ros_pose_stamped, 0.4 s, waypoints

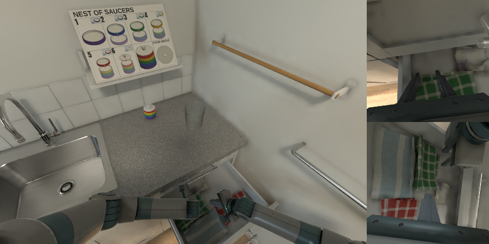R 521 -78 710, 36 44 -82, 68 48 56, 0. L 503 111 666, 39 32 -86, 64 -77 0, 48. Base. Head 10 42. Camera 137 13 1621, 73 13 -67, 17 -99 0
right_pose: {position: {x: 0.5210, y: -0.0778, z: 0.7103}, orientation: {x: 0.417, y: 0.858, z: 0.291, w: 0.069}}
right_gripper: {position: 0.0000}
left_pose: {position: {x: 0.5026, y: 0.1106, z: 0.6659}, orientation: {x: -0.908, y: -0.328, z: -0.245, w: 0.087}}
left_gripper: {position: 0.0483}
base: {forward: 0.0000, left: 0.0000, turn_left: 0.000}
head: {pan: 0.173, tilt: 0.734}

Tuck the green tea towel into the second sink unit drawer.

right_pose: {position: {x: 0.5210, y: -0.0777, z: 0.7104}, orientation: {x: 0.417, y: 0.858, z: 0.292, w: 0.069}}
right_gripper: {position: 0.0003}
left_pose: {position: {x: 0.4825, y: 0.1079, z: 0.6579}, orientation: {x: -0.913, y: -0.314, z: -0.254, w: 0.052}}
head: {pan: 0.171, tilt: 0.734}
